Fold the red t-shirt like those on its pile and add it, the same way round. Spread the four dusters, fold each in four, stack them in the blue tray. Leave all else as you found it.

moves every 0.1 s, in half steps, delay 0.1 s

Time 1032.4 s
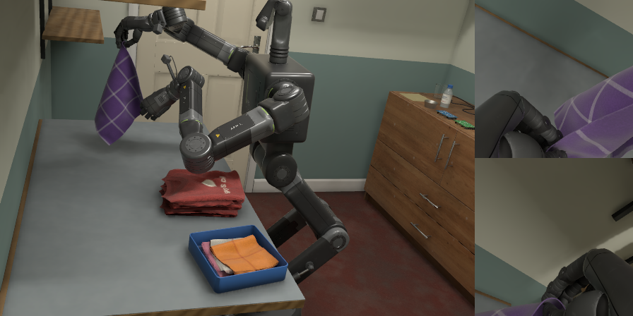C524 R414600679462588526408460502000t516545621i522557625m504555624r487553622l473554609e455588742 L438650668459558570563462568000t515460625i522449626m504451626r487453622l472451610e492651586

hold
hold
hold
hold
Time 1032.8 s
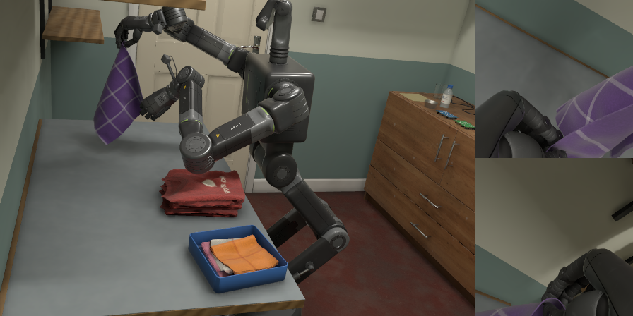C524 R414600679462588526408460502000t516545621i522557625m504555624r487553622l473554609e455588742 L438650668459558570563462568000t515460625i522449626m504451626r487453622l472451610e492651586

hold
hold
hold
hold
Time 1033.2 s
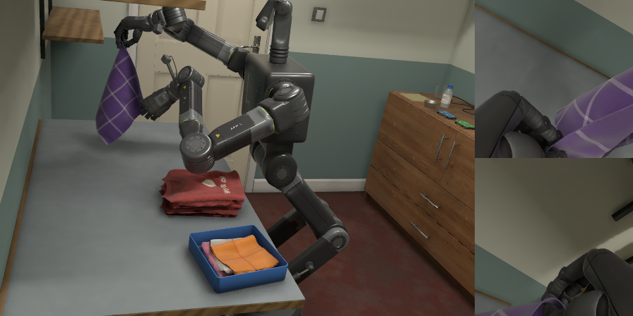C524 R414600679462588526408460502000t516545621i522557625m504555624r487553622l473554609e455588742 L438650668459558570563462568000t515460625i522449626m504451626r487453622l472451610e492651586

hold
hold
hold
hold
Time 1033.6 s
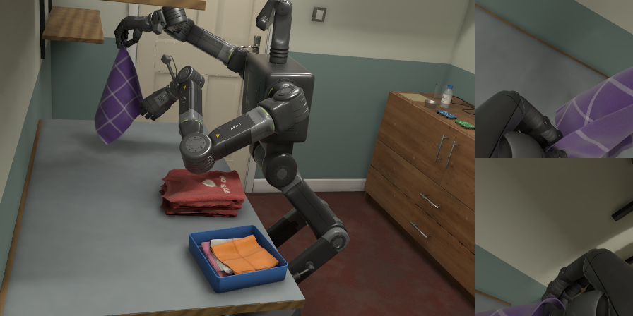C524 R414600679462588526408460502000t516545621i522557625m504555624r487553622l473554609e455588742 L438650668459558570563462568000t515460625i522449626m504451626r487453622l472451610e492651586

hold
hold
hold
hold
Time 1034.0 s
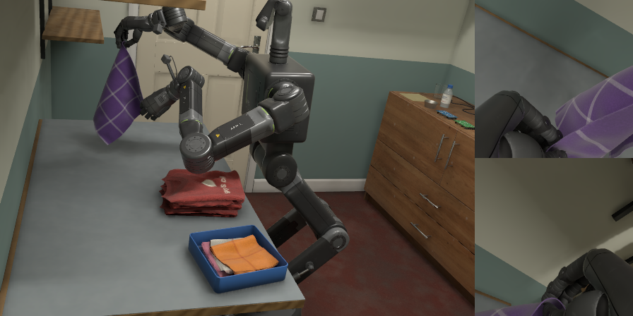C524 R414600679462588526408460502000t516545621i522557625m504555624r487553622l473554609e455588742 L438650668459558570563462568000t515460625i522449626m504451626r487453622l472451610e492651586

hold
hold
hold
hold
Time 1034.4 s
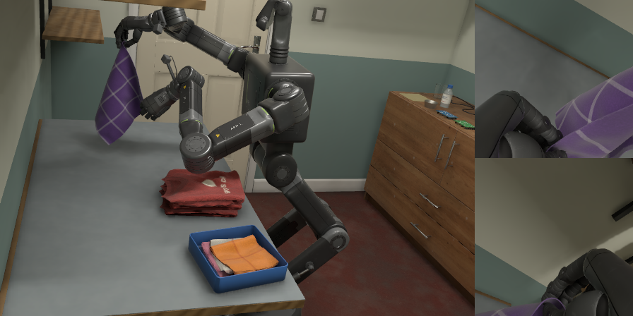C524 R414600679462588526408460502000t516545621i522557625m504555624r487553622l473554609e455588742 L438650668459558570563462568000t515460625i522449626m504451626r487453622l472451610e492651586

hold
hold
hold
hold
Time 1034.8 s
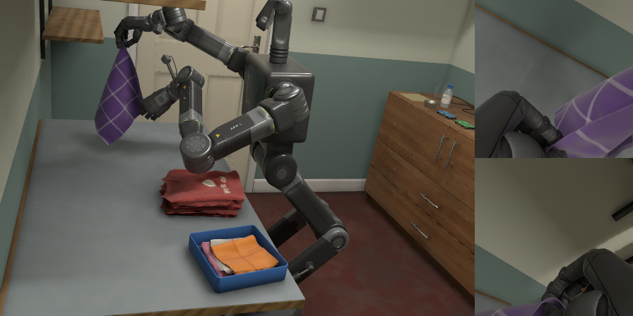C524 R414600679462588526408460502000t516545621i522557625m504555624r487553622l473554609e455588742 L438650668459558570563462568000t515460625i522449626m504451626r487453622l472451610e492651586

hold
hold
hold
hold
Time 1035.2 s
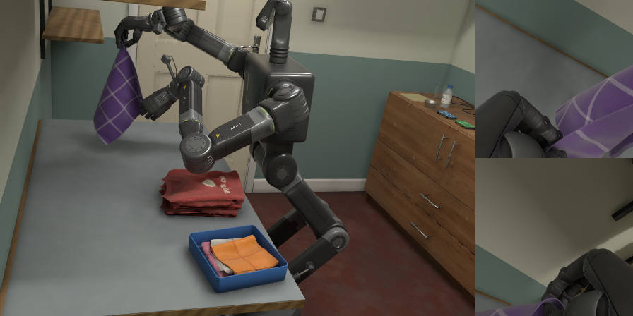C524 R414600679462588526408460502000t516545621i522557625m504555624r487553622l473554609e455588742 L438650668459558570563462568000t515460625i522449626m504451626r487453622l472451610e492651586

hold
hold
hold
hold
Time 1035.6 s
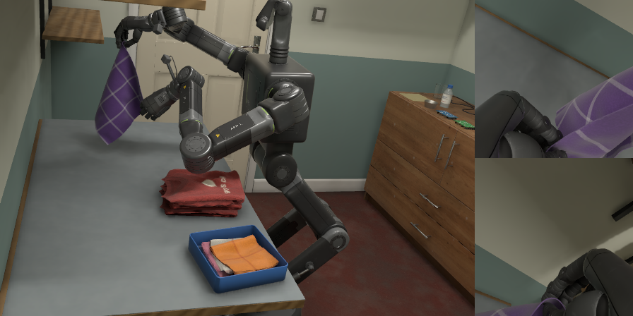C524 R414600679462588526408460502000t516545621i522557625m504555624r487553622l473554609e455588742 L438650668459558570563462568000t515460625i522449626m504451626r487453622l472451610e492651586

hold
R502498504500496500500 L502494497499506502500
R503500506498492499500e506496522 L502492492498512503500
R503500511498490499500 L502488489495516504500
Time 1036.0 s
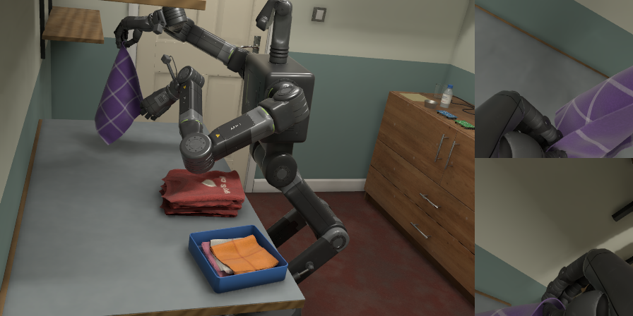C524 R414600679461588526408460501000t516545621i522557625m504555624r487553622l473554609e455589742 L438650668460558571564463567000t515460625i522449626m504451626r487453622l472451610e492651585

R502498513498490499500 L501488487495516504500
R502500513497488498500 L499486486495518504500
R499500513497486498500 L496486484494522503500
R497500512498486496500 L496484484490524501500
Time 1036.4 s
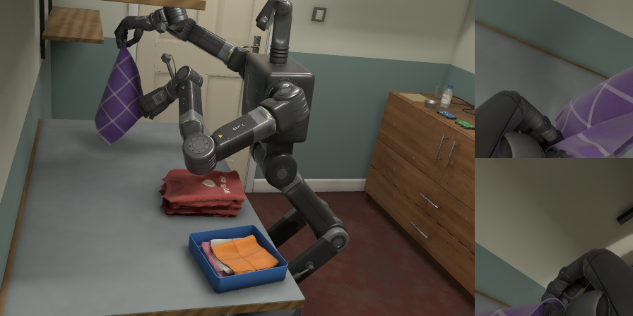C524 R414601682461589521408461494000t516545621i522557625m504555624r487553622l473554609e456590750 L438647665468560573574467559000t515460625i522449626m504451626r487453622l472451610e494648579

R496500514498486496500 L496484484487526502500
R497500512496484495500 L494482483487528502500
R496502514496482495500 L492482482487528502500
R496502514498482496500 L492480482486528504500
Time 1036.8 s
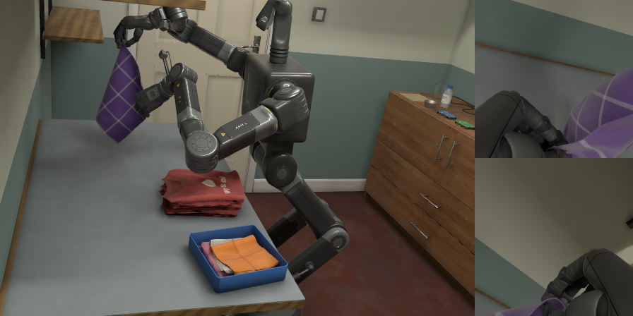C524 R413602684461591515408464484000t516545621i522557625m504555624r487553622l473554609e458593756 L437645662481566573584473546000t515459625i522449626m504451626r487453622l472451610e495644575

R496504514498484496500 L491480481485530502500
R495504513498484496500 L491480481484530504500
R493506512496482495500 L489480479484530504500e498466485
R494508510497482494500 L489480479484530504500
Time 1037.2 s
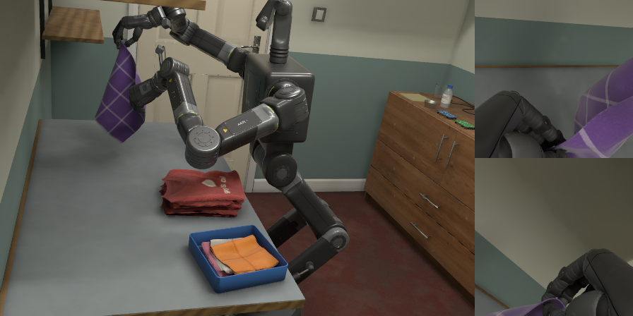C524 R412603687463592509410466474000t516545621i522557625m504555624r487553622l473554609e460597763 L435641658494574567593479531000t515459625i522449626m504451626r487453622l472451610e495638571

R494508510497484494500 L487480478481530505500
R492508509498484496500 L487478478482530508500
R493510508498484496500 L487480478482528508500
R492512505498486496500e510510522 L486480480482526508500
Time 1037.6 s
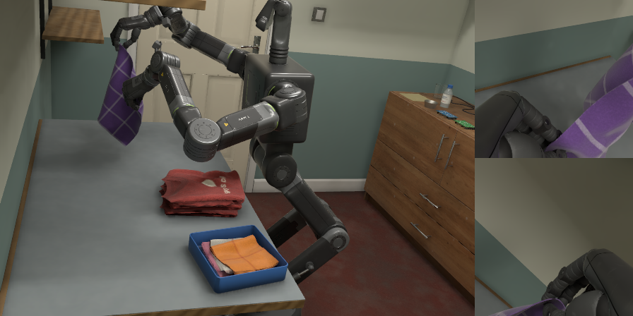C524 R410605689465594503412469465000t516545621i522557625m504555623r487553622l473554609e461599767 L433638654504581559598485515000t515459625i522449626m504451626r487453622l472451610e494633570

R492514505499488495500e507510516 L484482479481526509500
R491516504499488495500e506510513 L484482479482524510500
R492516502499488495500e503514511 L484482479481522512500
R490516501499488495500 L484480479481520512500
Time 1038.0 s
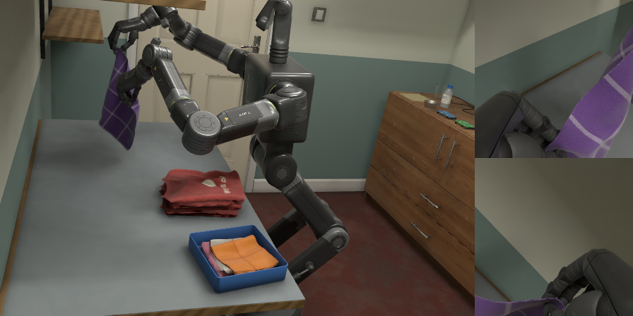C524 R408609690469595499415472456000t516545621i522557625m504555623r487553622l473554609e463602771 L429635649508589545600493496000t515459625i522449626m504451626r487453622l472451610e493627571

R491516499499490495500 L483482478481520512500
R490518497499494495500 L483484478481518512500
R490518494499498495500 L482484480483514513500
R490520494500500496500 L482484480483508513500
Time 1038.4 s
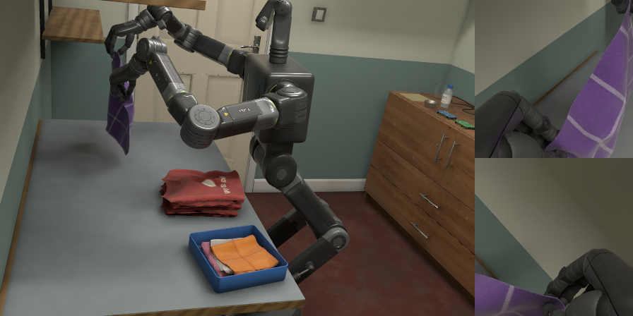C524 R405613689473596496416475452000t516545621i522557625m504555623r487553622l473554609e462605771 L425632644506595532599500483000t515459625i522449626m504451626r487453622l472451610e492623571

R490520494500500496500 L482486480483504513500
R490520494 L481486482483502513500
R489522491501500498500 L481488482484500511500
R487522490502500497500 L480490483484498511500
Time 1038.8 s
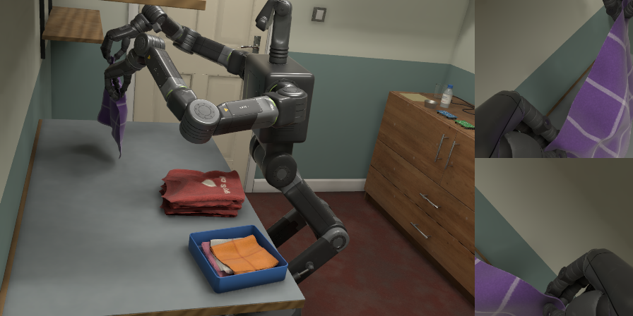C524 R403618688476597496416477452000t516545621i522557625m504555623r487553622l473554609e461607770 L420630640498598520598506480000t515459625i522449626m504451626r487453622l472451610e491620572

R487522490 L480492483484498511500
R486522492501500498500 L479496485484498511500
R486524492501500498500t501510496 L478496487484498511500
R484524495502500497500 L477498491485498510500
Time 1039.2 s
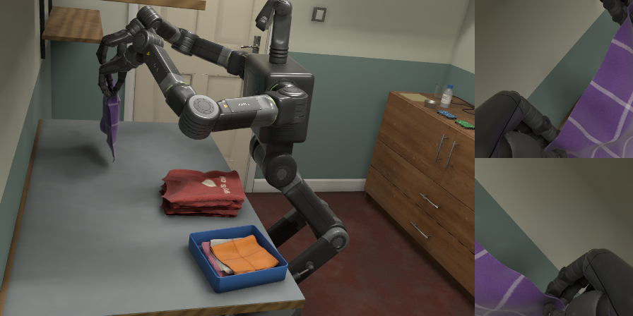C524 R400623687478597497415479451000t516545621i522557625m504555623r487553622l473554609e460609768 L415629636490599509597512480000t515459625i522449626m504451626r487453622l472451610e490617573

R483522497 L478498494487498511500
R483520497 L478498494488498509500
R483516497501500498500r500499500 L476498493488498509500
R481510496 L476496493487498506500
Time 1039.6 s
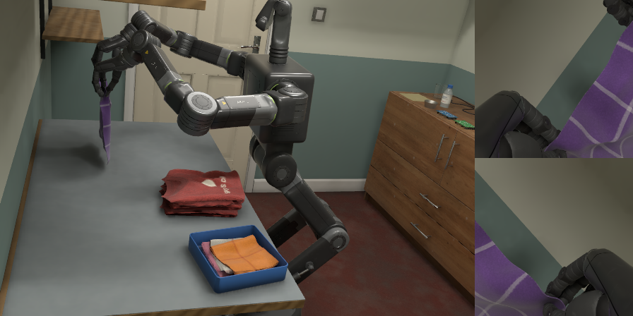C524 R396628686480598498415481451000t516545621i522557625m504555623r487553622l473554609e459611766 L409629635484599500597516480000t515459625i522449626m504451626r487453622l472451610e488616575

R480504495 L478498494488498505500
R478500494 L480498495489496503500
R477498496 L480498495489498503500
R480496495 L480498495492498502500
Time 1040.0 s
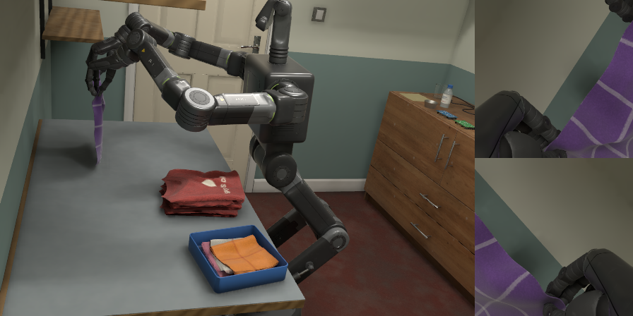C524 R391629686481598498415482451000t516545621i522557625m504555623r487552622l473554609e457611763 L404629634481598491597517481000t515459625i522449626m504451626r487453622l472451610e486614579

R481496496 L481498493495498501500
R481496496 L482498494
R483496497 L484496495
R485498498 L485496494
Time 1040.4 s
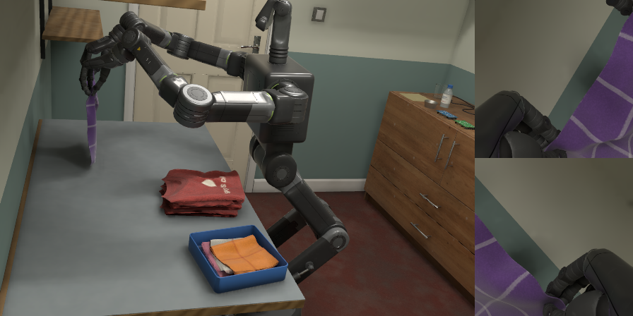C524 R386629685481598498415482451000t516545621i522557625m504555623r487552622l473554609e456611761 L399629633481597487597517481000t515459625i522449626m504451626r487453622l472451610e485613582

R487498499e498494492 L487496495e496490507
R493498500
L499498497
R503496499
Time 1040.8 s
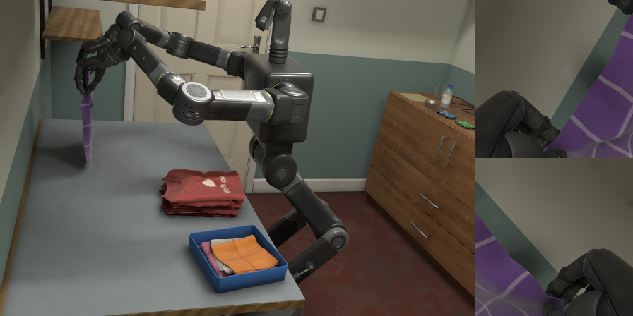C524 R384629685481598498415482451000t516545621i522557625m504555623r487552622l473554609e456610760 L397629632481597487597517481000t515459625i522449626m504451626r487453622l472451610e485612582

hold
hold
hold
hold
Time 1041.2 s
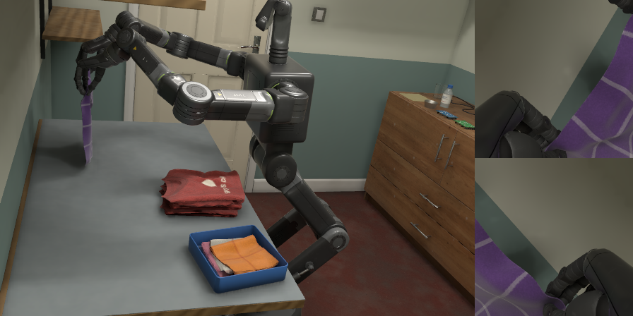C524 R384629685480598498415482451000t516545621i522557625m504555623r487552622l473554609e456610760 L397629632481597488597517481000t515459625i522449626m504451626r487453622l472451610e485612582

R504496498
hold
hold
hold
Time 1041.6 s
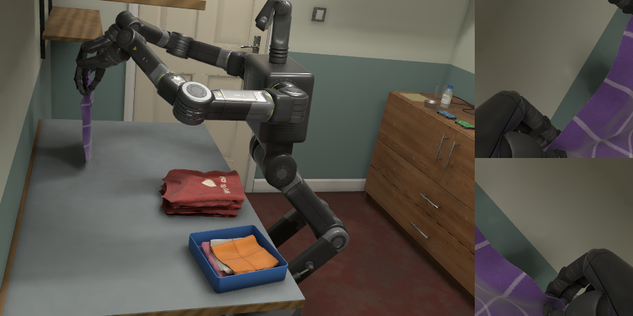C524 R384629685480598498415482451000t516545621i522557625m504555623r487552622l473554609e456610760 L397629632481597488597517481000t515459625i522449626m504451626r487453622l472451610e485612582

hold
hold
hold
hold
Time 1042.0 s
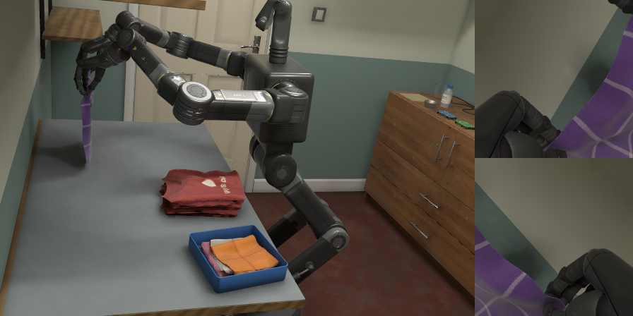C524 R384629685480598498415482451000t516545621i522557625m504555623r487552622l473554609e456610760 L397629632481597488597517481000t515459625i522449626m504451626r487453622l472451610e485612582

hold
hold
hold
hold
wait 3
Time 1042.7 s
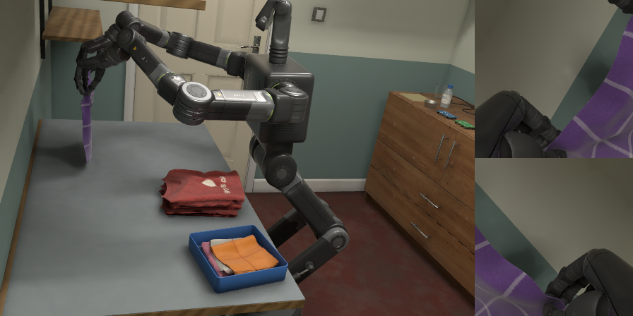C524 R384629685480598498415482451000t516545621i522557625m504555623r487552622l473554609e456610760 L397629632481597488597517481000t515459625i522449626m504451626r487453622l472451610e485612582

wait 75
R503498499 L505498499
R507502504501500498500 L511504497
R514508508502500497500 L519510495501500498500
R520514509500500496500 L523514497
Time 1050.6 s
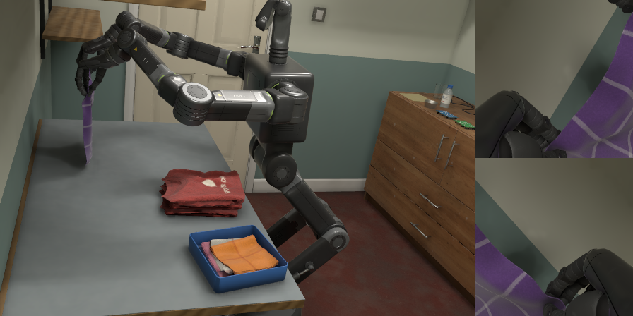C524 R385630686482598499415483451000t516545621i522557625m504555623r487552622l473554609e456610761 L398630632481597488597517481000t515459625i522449626m504451626r487453622l472451610e485613581

R521518508 L523516500499500497500
R522520506499502497500 L524520503499500497500
R525524505500502496500 L525524505499500497500
R527526505 L526526506499500497500
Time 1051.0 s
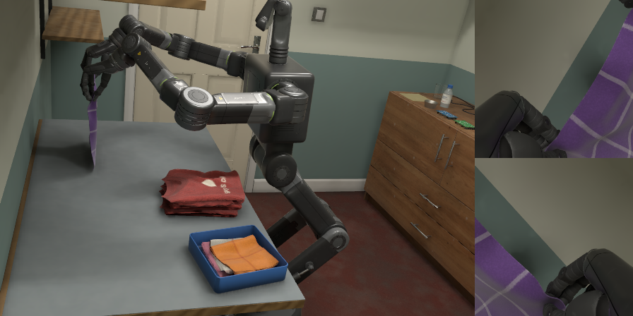C524 R389635688484599498414485452000t516545621i522557625m504555623r487552622l473554609e458613764 L403634632483598487597515481000t515459625i522449626m504451626r487453622l472451610e487615578

R527524505499500497500 L527526505500500496500
R529524506500502496500 L529524506500500496500
R532524505 L531524507500500496500
R534526506502500497500 L533526508499500495500
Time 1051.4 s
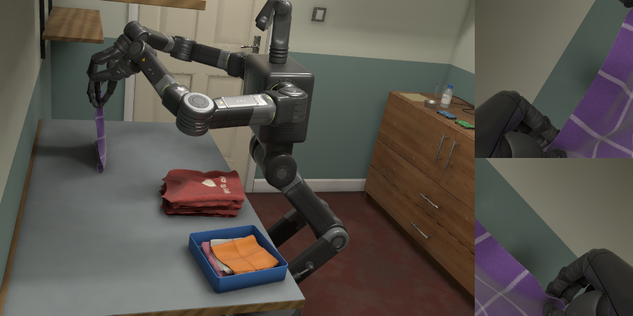C524 R394640689486599499413487452000t516545621i522557625m504555623r487552622l473554609e459615768 L408640634485598487597512481000t515459625i523449626m504451626r487453622l472451610e488619577

R534528506502500497500 L535528507
R535528507502500497500 L535528507499500497500
R535528507502500497500 L535530507
R535530507 L535530507501500498500
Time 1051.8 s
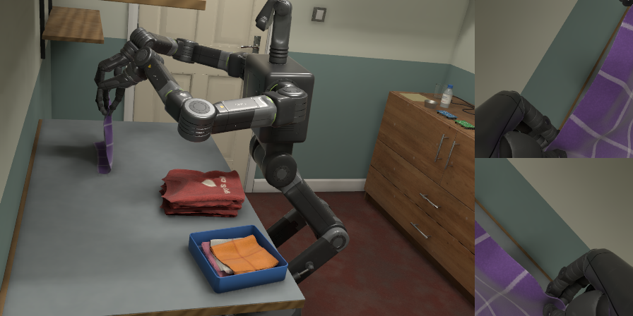C524 R401646690488599500413490452000t516545621i522557625m504555623r487552622l473554609e462618772 L415646635487598487598510481000t515459625i523449626m504451626r487453622l472451610e489622574

R537532508 L537530508
R537530508501500498500e514506520 L537530508499500497500
R537530508499502497500e514506520 L537530508499500497500
R537530508e514508520 L537532508501498498500e511516490
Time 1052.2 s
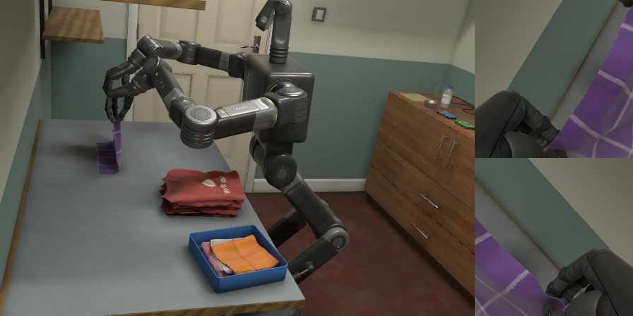C524 R408653692489599500412491453000t516545621i522557625m504555623r487552622l473554609e465619776 L422653637489598487598509481000t515459625i523449626m504451626r487453622l472451610e491626572

R539534509499500497500 L538534506501498498500e511514490
R539532509501500498500 L540532507
R539534509 L539534509500500496500
R538532506501500498500 L537534508
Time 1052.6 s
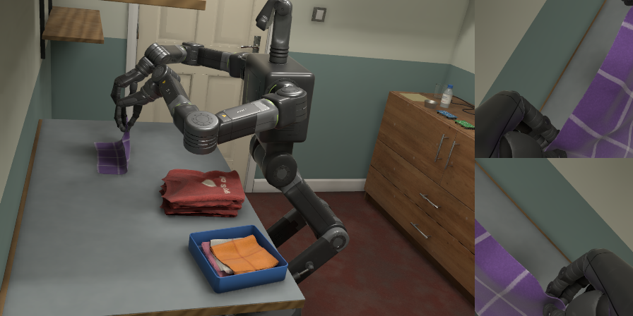C524 R415659694490600500412492453000t516545621i522557625m504555623r487552622l473554609e467621779 L429659639489599487598508482000t515459625i523449626m504451626r487453622l472451610e493628571

R537534508499500497500 L537534508
R537534508 L540532507503498499500
R539534509 L539532509
R539532509 L537534508
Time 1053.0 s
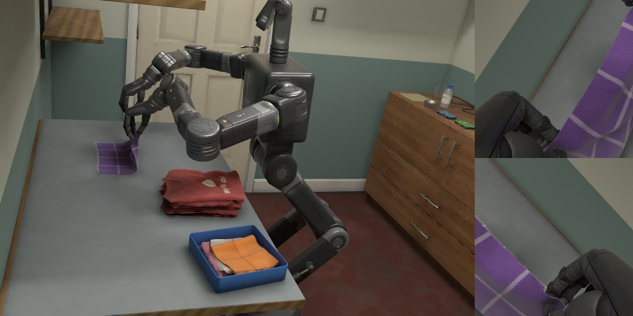C524 R423667696492600500412492453000t516545621i522557625m504555623r487552622l473554609e472625783 L437667641491599488598507483000t515459625i523449626m504451626r487453622l472451610e495634569

R537532508 L537534508503500499500
R537532508499500497500 L538532506
R535532507 L538532506
R535532507 L535532507503498499500
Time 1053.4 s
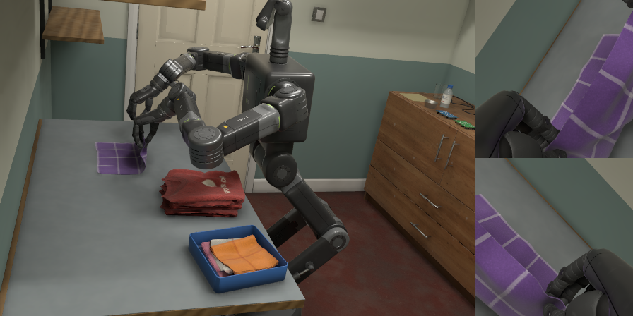C524 R430673697492600499412493453000t516545621i522557625m504555623r487552622l473554609e474627786 L443673642491599490598507483000t515459625i523449626m504451626r487453622l472451610e497638568

R535530507 L534530509e508514495
R535528507497500501500 L535530507e509516496
R534528509 L534528506502500501500e512520495
R533528508497500501500 L534528506503498502500
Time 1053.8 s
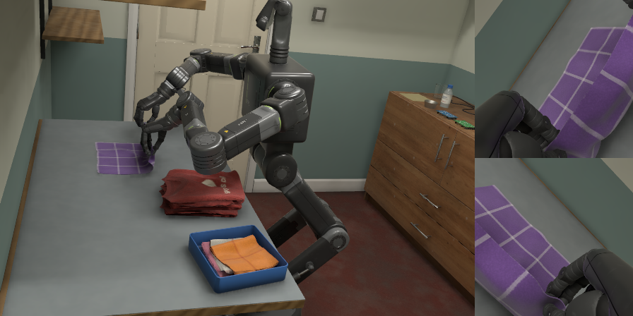C524 R437681699492600498412492453000t516545621i522557625m504555623r487552622l473554609e479630789 L451681644491599491598507484000t515459625i523449626m504451626r487453622l472451610e500643568

R531528507499500502500 L531528507505498503500
R531526507498500503500 L529526506
R529526506 L529526506503500502500
R527524505497500501500 L527524505502500504500
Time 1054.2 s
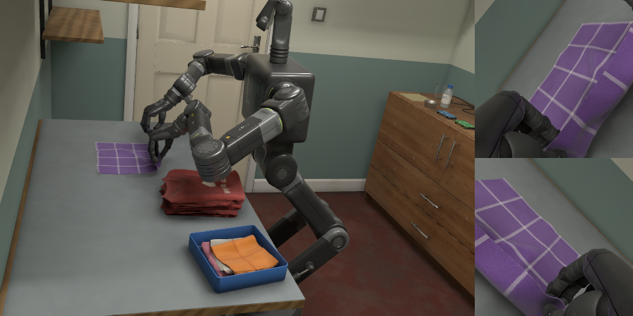C524 R442686701491600497412490453000t516545621i522557625m504555623r487552622l473554609e482631791 L456686646490599494598509485000t515459625i523449626m504451626r487453622l472451610e502647567

R525524505497500501500 L526524504502498504500
R525522505498500503500 L524524503502498504500
R523522504498500503500 L523522504502498504500
R521520503498500503500 L521520503502498504500
